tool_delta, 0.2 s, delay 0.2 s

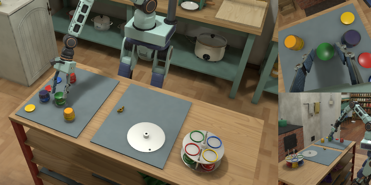R -394 1109 1186, -24 86 -44, -88 0 48, 65. Base. Camera 1999, 2 68 73, 100 -3 0

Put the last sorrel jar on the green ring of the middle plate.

R497500503500500500500 B500500500
